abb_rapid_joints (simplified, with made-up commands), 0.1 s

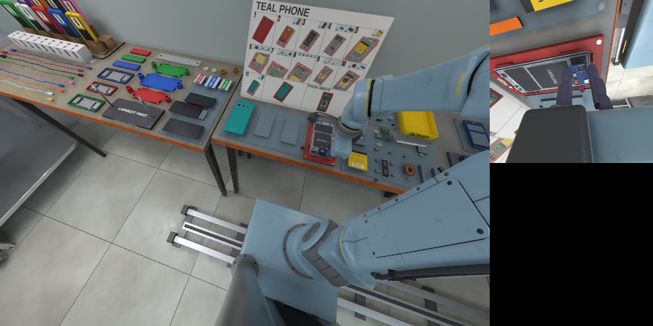R joints 27 2 33 134 -15 52 83, 365 29 862, 0 1 -100, -100 -1 0, 23. Torso joints 341. Base. Camera 0 204 1309, 44 14 -89, 31 -95 0
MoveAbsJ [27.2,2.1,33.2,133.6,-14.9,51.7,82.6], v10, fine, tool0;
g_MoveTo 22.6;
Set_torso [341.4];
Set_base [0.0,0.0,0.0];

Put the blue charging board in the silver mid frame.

MoveAbsJ [26.6,3.1,33.3,134.6,-15.8,49.5,84.6], v80, fine, tool0;
g_MoveTo 0.3;
